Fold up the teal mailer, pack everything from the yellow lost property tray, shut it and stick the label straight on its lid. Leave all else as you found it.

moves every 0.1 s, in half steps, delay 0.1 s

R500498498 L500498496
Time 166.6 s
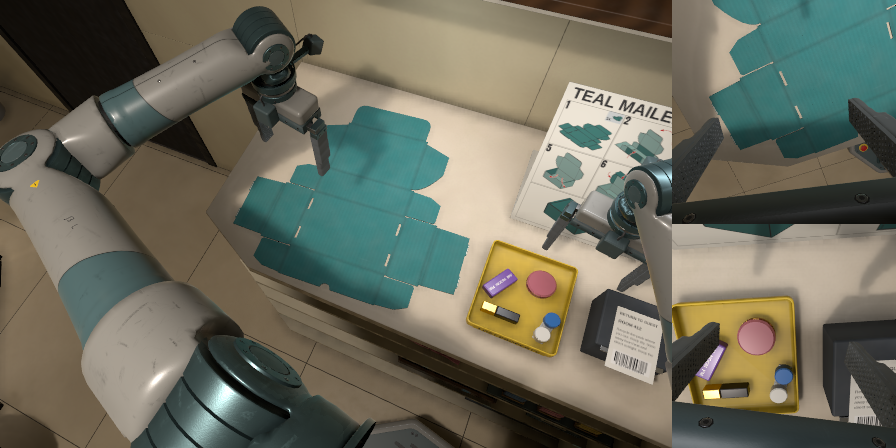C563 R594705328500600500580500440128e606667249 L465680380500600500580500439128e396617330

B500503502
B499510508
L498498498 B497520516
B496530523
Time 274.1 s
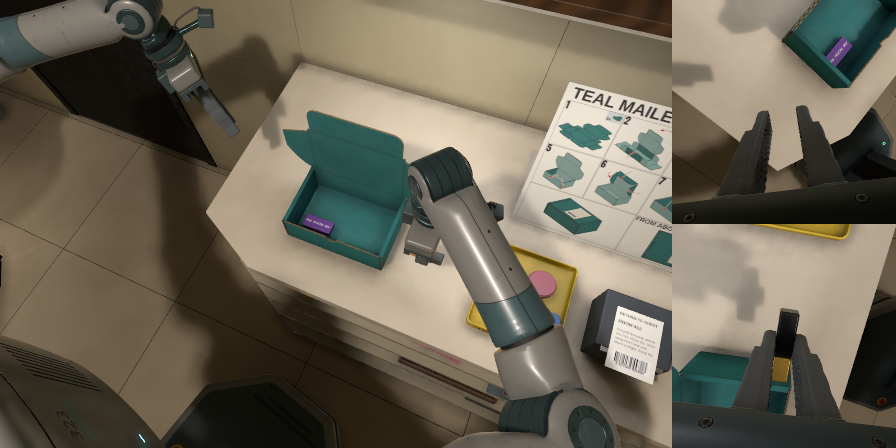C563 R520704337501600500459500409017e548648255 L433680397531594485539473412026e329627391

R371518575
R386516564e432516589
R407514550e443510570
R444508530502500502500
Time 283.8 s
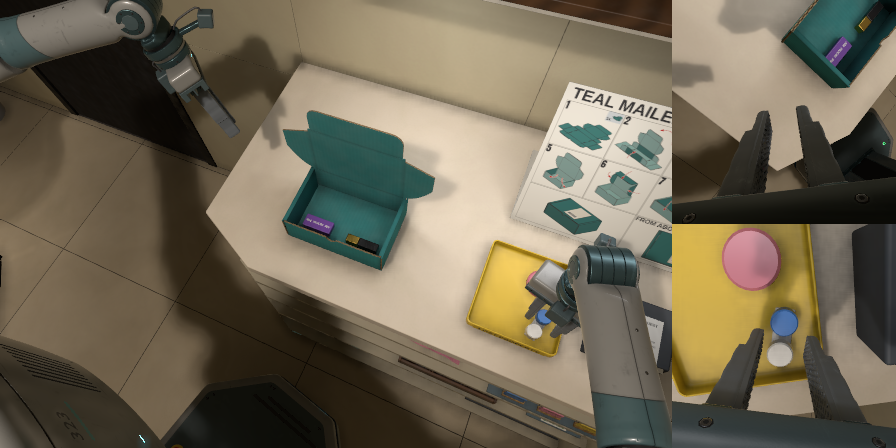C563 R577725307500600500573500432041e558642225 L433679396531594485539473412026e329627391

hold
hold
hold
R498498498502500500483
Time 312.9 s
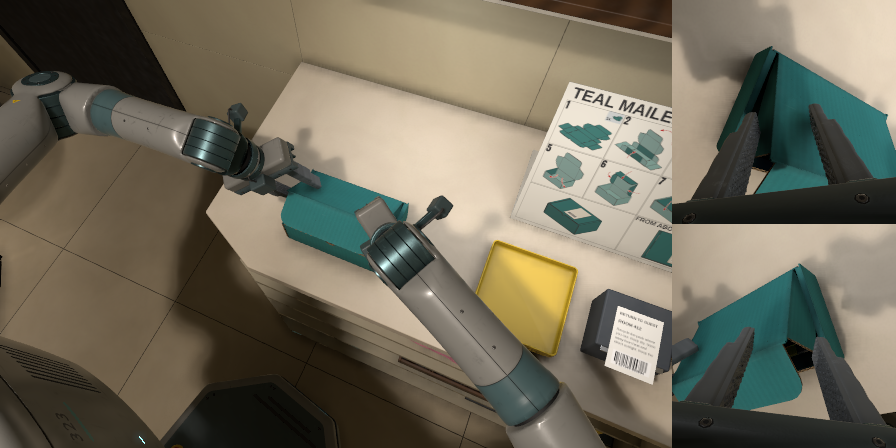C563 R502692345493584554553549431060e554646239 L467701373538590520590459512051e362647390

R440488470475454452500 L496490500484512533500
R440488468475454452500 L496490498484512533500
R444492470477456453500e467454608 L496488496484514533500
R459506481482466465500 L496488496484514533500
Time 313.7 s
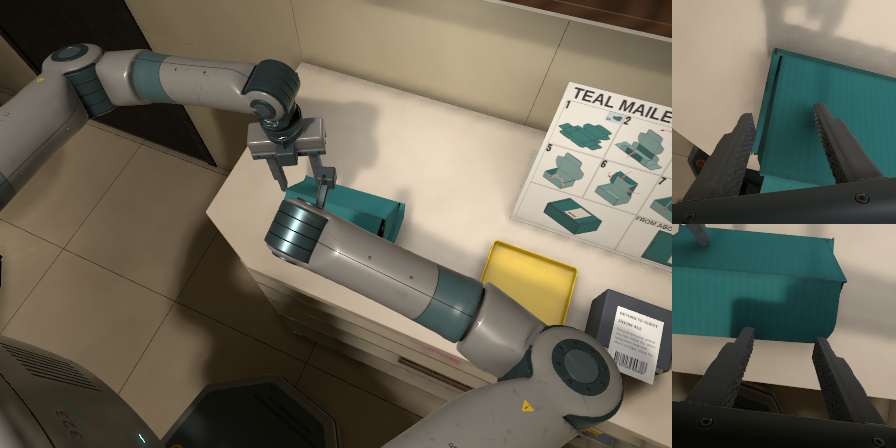C563 R487693338516593534591500458060e547636268 L466698373500600498600500500060e383637392

R505550508 L495502490
R507552512 L493510490
R507552518 L493512490
R512548523 L495514490
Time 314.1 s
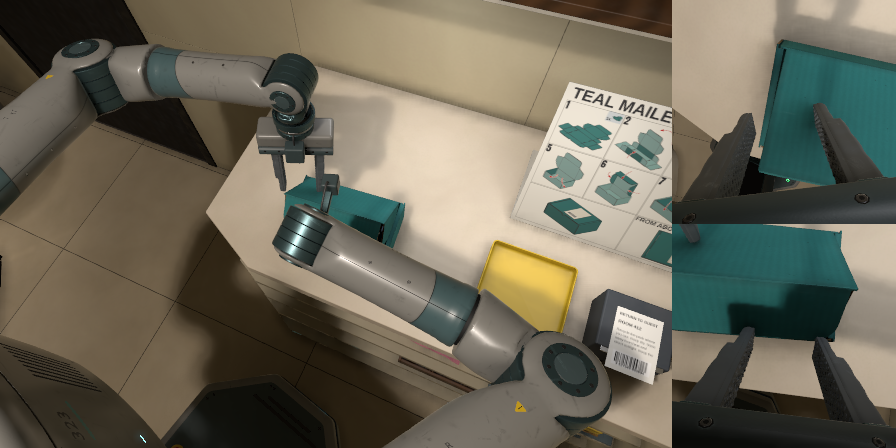C563 R488701340515593534591500458060e545641267 L465698372491599494600509497060e387635391

R512542527 L495514490
R509532519 L495516488
R500522506 L495518488
R498516496 L495520488
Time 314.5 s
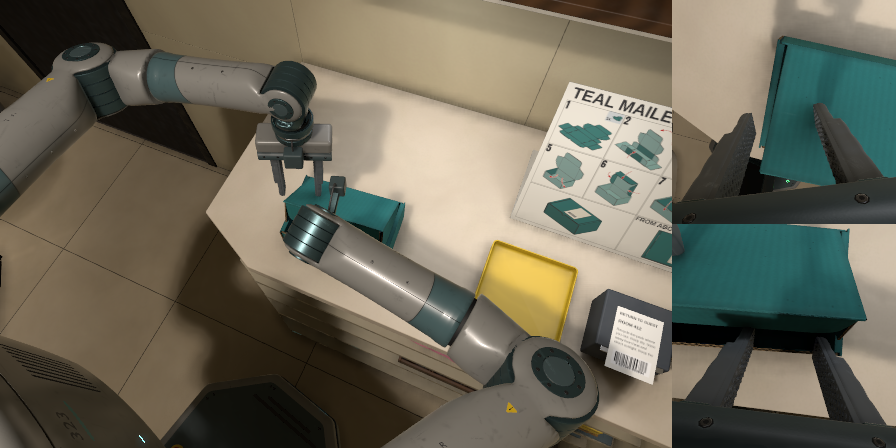C563 R490709344515593533591500458060e544645267 L465701371492599494600508497060e387637391

R495512490 L495520490
R495512488e500504496 L495522490
R493510486 L495520492
L496516494
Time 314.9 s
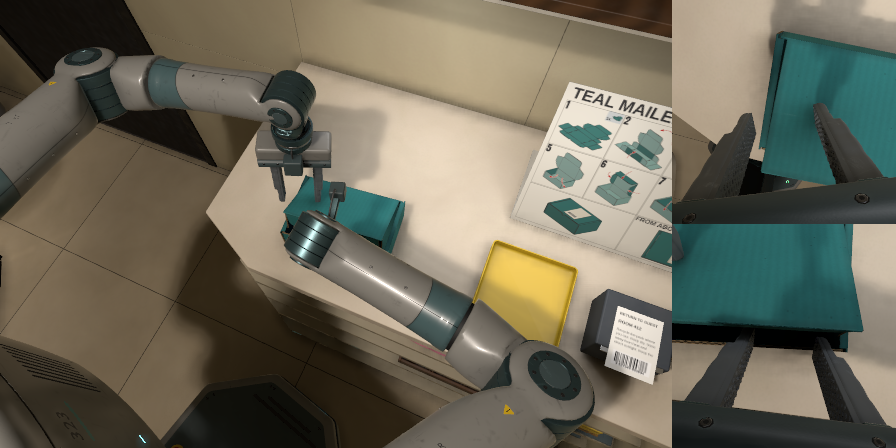C563 R489712343516593534591500458060e544646266 L464703370492599494600508498060e386639390

hold
hold
hold
hold
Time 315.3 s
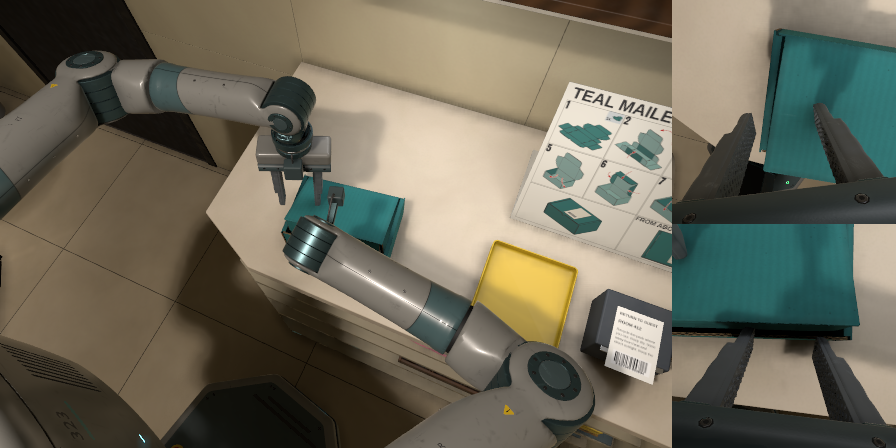C563 R489713342515593534591500458060e544647266 L464706369492599494600508498060e386640390

hold
hold
hold
hold
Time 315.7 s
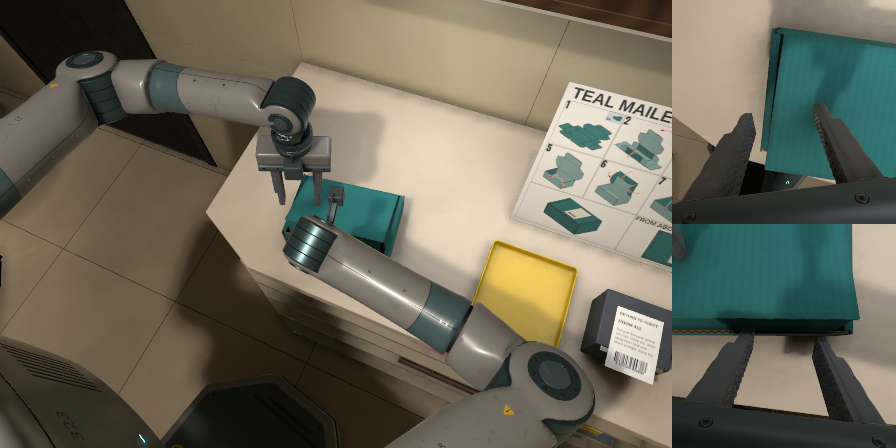C563 R489713342515593534591500458060e544647266 L464706369492599494600508498060e386640390

hold
R506498500502486500476 L495498490500494500500
R514498501502472500500 L493498484500486500500
R514498501500474500500 L491498479500480500500
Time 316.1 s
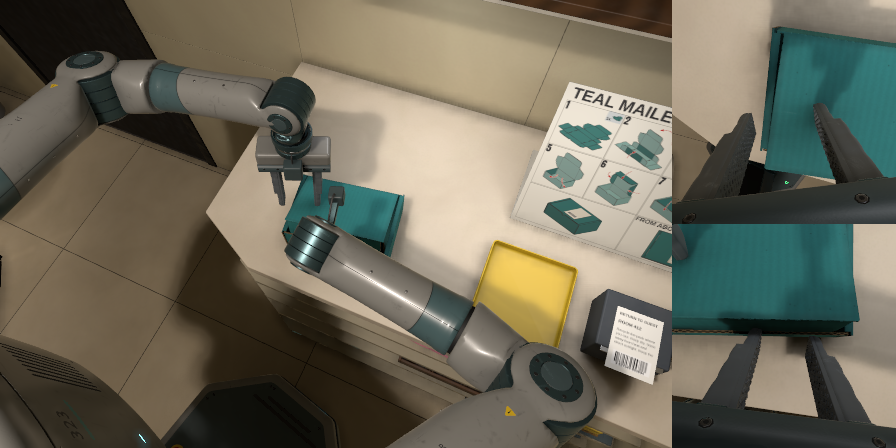C563 R489713342515593534592500460045e544646265 L463706369492599494600508498060e386640390

R508496495 L490500477500480500500
R509488481496496502500 L493508478500486500500
R518474465492498505500 L495516480
R544456463485498509500 L497522482
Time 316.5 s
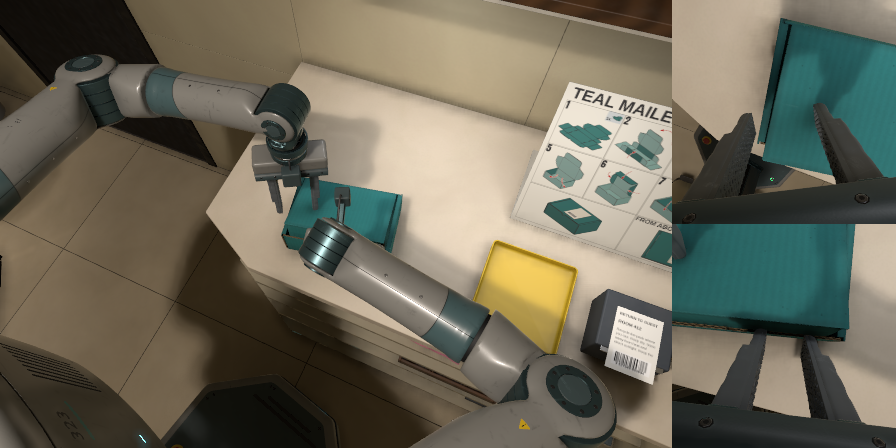C563 R492712341510593535596500471036e547644261 L462706365493600493599508510060e384641390

R566442467479498513500 L497524484
R583432476475500516500 L499524488500500502500
R587432478475500518500e535430459 L499522492
R592436468481508519500e534440444 L500522496
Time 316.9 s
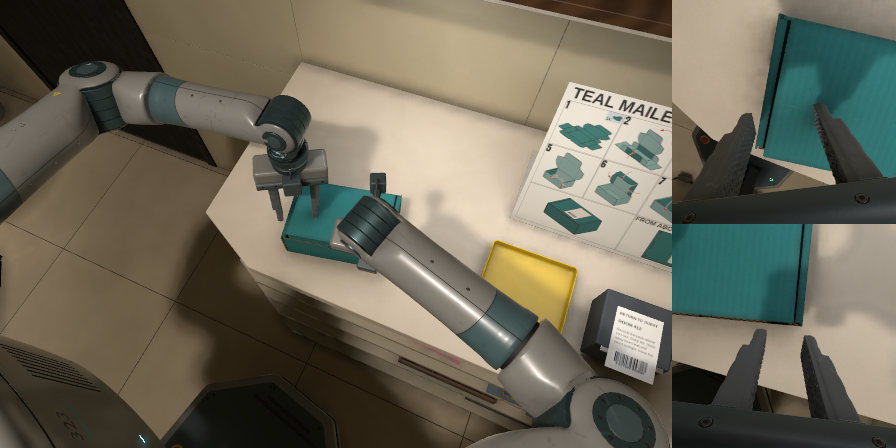C563 R503702335502597523596504471036e553635254 L462711363492599493599508511060e384644389

R599444455491520521500e536456413 L498520496
R602460433505536520500e537478369 L498518496
R605476417517550521500e532494327 L498514496
R604488407527558518500e521500304
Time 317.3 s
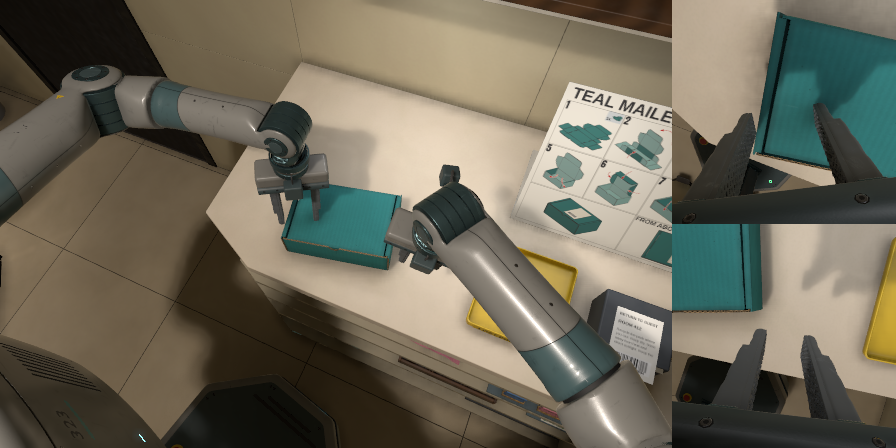C563 R520693327493598520589515458036e560626239 L462713363493600493599508511060e385646388

R606492405529564518500e504498301
R606496407531564518500e489492304 L498512498498500502500
R606498407531564518500e475484311
R606502405531564518500e464474324
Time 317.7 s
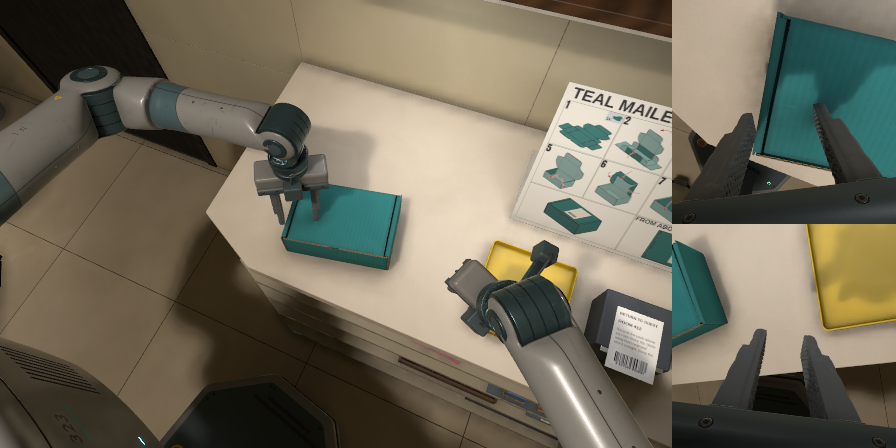C563 R539692310494591540565535432036e562625204 L462713363493600494599507511059e384646388

R606504405531564518500e457462341
R608506404531564518500
R610506404531562518500
R610506402531562518500
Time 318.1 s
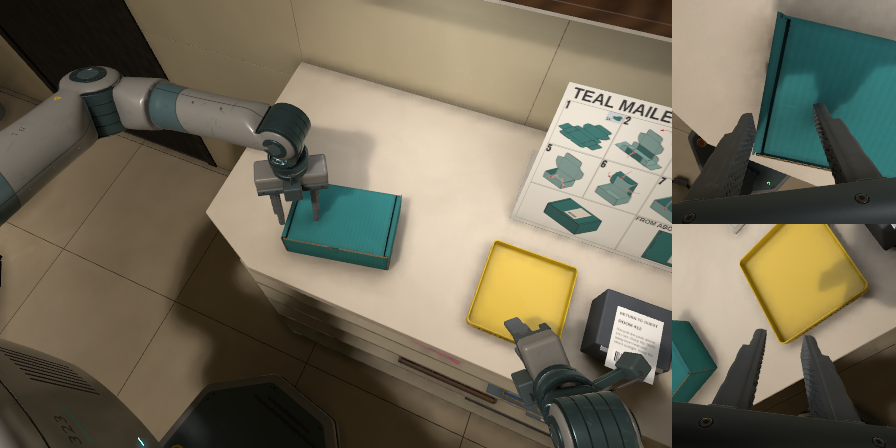C563 R556693295502583556535552422036e554619174 L462713363494600494599507511059e384646388

R610506402529564518500
R610506402529564516500
R608506406529560516500
R608514431527552514500
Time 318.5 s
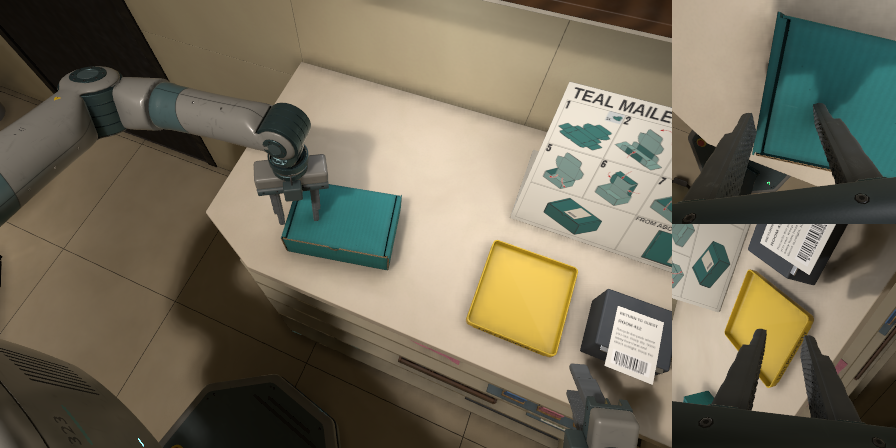C563 R578695275520571568494570429036e546611157 L462713363494600494599507511059e384646388

R608524465521542513500
R595532506513528507500
R577532535
R547522537
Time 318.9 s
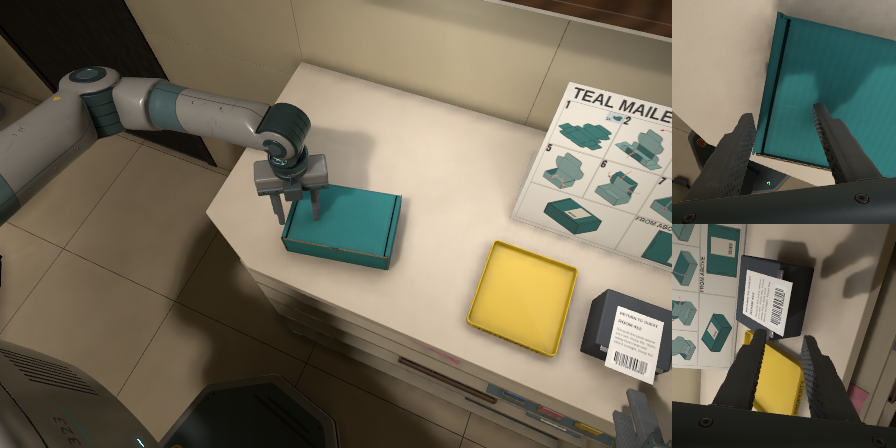C563 R594699269531565570474576441036e545610156 L462713363494600494599507511059e384646388

hold
hold
hold
hold
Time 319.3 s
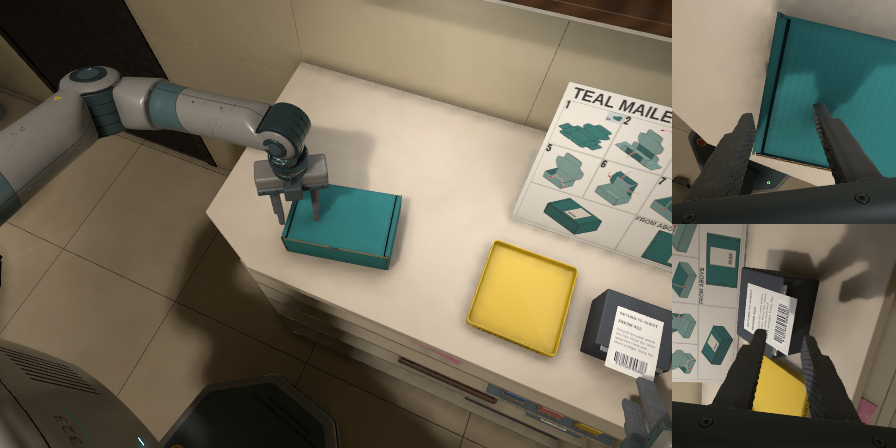C563 R601702273532564569473577442036e547614160 L462713363494600494599507511059e384646388

R503512514
R510528525
R512536535500502500500
R512536535
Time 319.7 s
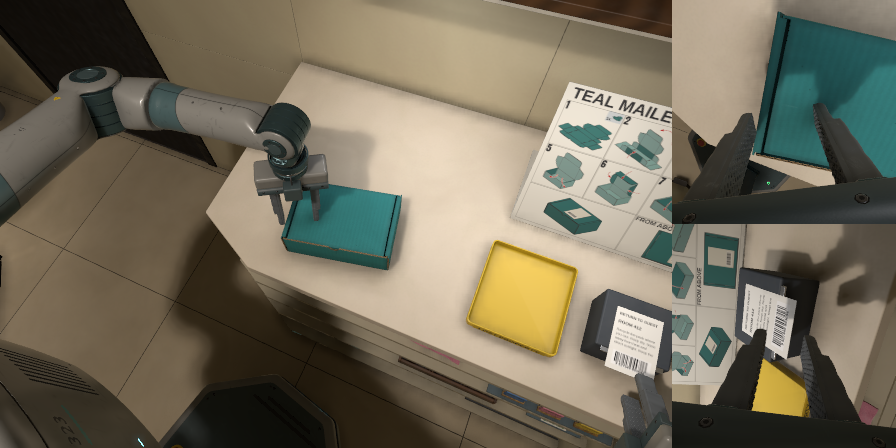C563 R602705276532564569473577442036e548616162 L462713363494600494599507511059e384646388

R510528531
R512524527
R510522527
R510520525e512518531
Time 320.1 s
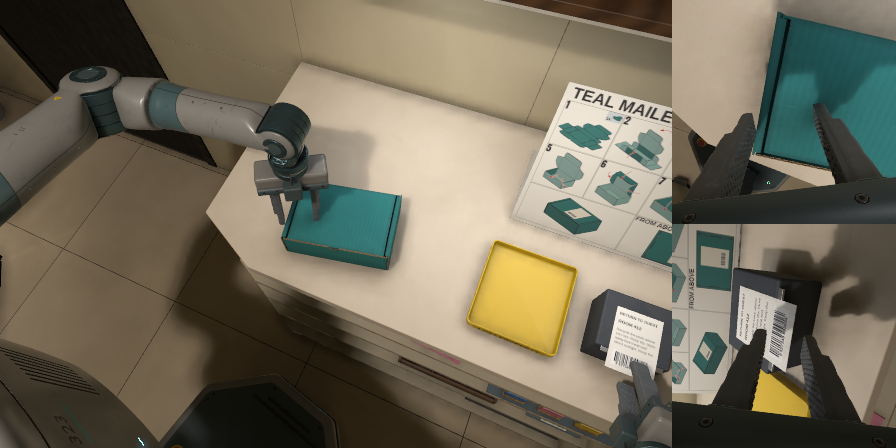C563 R604710281533564569473577442036e551622168 L462713363493600494599507511059e384646388

R505514518e510508523
Re507502516
hold
R498498500
